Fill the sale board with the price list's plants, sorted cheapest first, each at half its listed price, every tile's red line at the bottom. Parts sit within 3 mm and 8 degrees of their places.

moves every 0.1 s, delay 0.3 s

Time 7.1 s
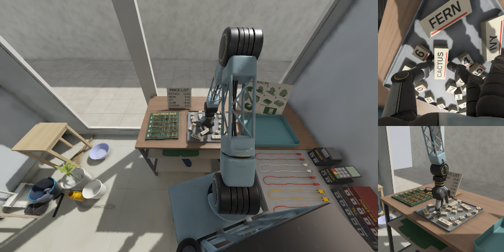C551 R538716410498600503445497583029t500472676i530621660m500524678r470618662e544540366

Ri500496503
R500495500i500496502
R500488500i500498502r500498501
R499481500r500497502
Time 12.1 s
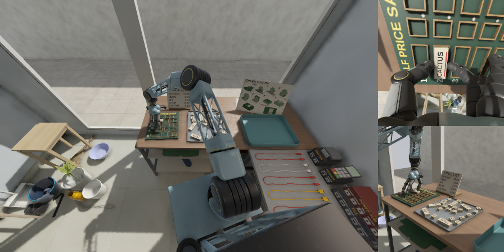C551 R431713441501600496504496400031t500471676i530612666m500526678r470612667e510582387

Ri500507494r500508494
Ri500504496r500505496
R500499500t500499500i500503497r500503497
R500496500
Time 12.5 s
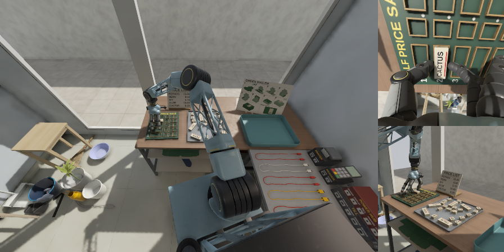C551 R431713441501600497504496400034t500470676i530619662m500528678r470621660e510582387

R500492499t500498500m500502500r500503497
R501487499t500498500i500503497r500503497
R505485497500501500500r500503497
R516487492500503500500r500503497
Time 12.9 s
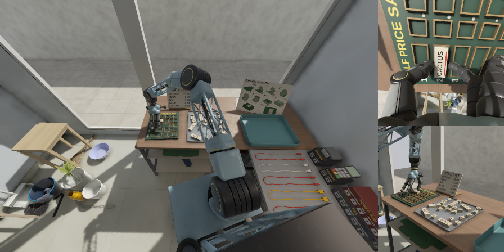C551 R431712440501600497504497400035t500469676i530617664m500528678r470620661e510581386

R528490487500505500500i500506495r500503497
R541494481499506500500i500506495r500503497
R550498475499507500500
R554500473500508500500i500505496r500506494
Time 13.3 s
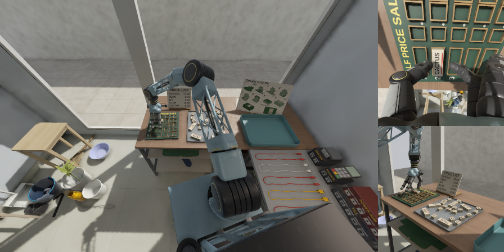C551 R437706437501600497499497400038t500468676i530616665m500530678r470619662e516572384

R554499473499509500500i500505496
R554499473499509500500i500505496
R555500473499508500500i500504496
R554500473499508500500
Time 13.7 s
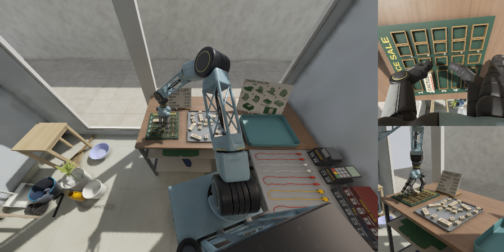C551 R460706426500600497487497401038t500468676i530621661m500530678r470618662e530558379

R554500473499509500500i500503497
R554500473499509499500i500503497
R555499473499508499500
R554500474499508500500
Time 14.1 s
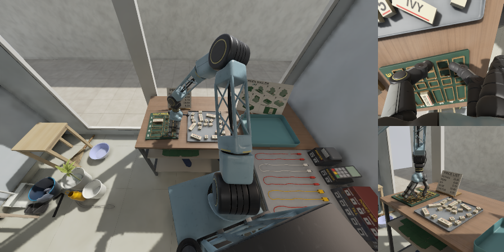C551 R484706414499600497474497403038t500468676i530621660m500530678r470619662e542546371

R552501475499508500500
R544503478499507500500i500503497
R533505483499505500500
R520508490499503499500
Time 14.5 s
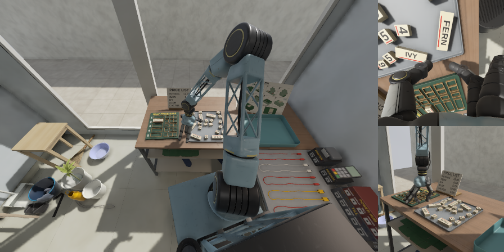C551 R507706402498600497462497408038t500468676i530620661m500530678r470619662e552538363

R509508496i500503497
R501507499
R500505500i500503497
Ri500507494
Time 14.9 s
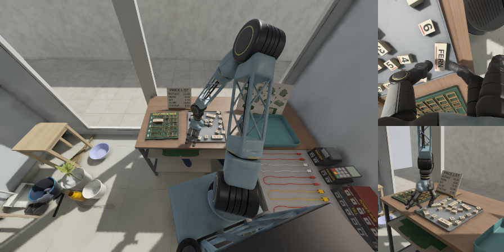C551 R517709397498600496457496410038t500468676i530619662m500530678r470619662e556537362

Ri500507494
Ri500507493
Ri500503497
R500501500
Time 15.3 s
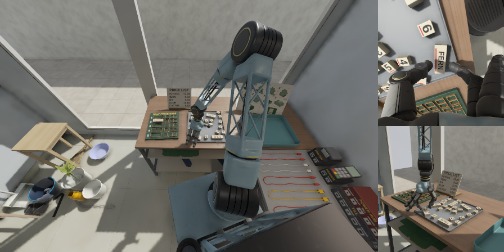C551 R517710397499600496457496410038t500468676i530620661m500530678r470619662e556538363

R500504501
R501508501501500500500
R501511500
R500512499t500502500m500498500
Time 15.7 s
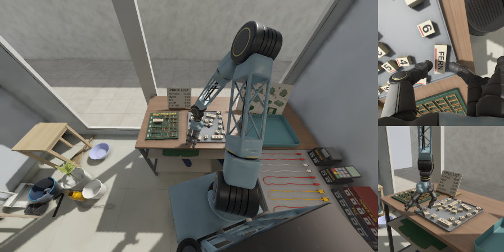C551 R517711397499600496457496410038t500468676i530625656m500530678r470619662e555538364

R500510500i500499501m500496499r500505495
R500507500t500503500i500494505m500495499r500503498
Rt500501500i500500501m500499500r500506495
R500501500r500505496
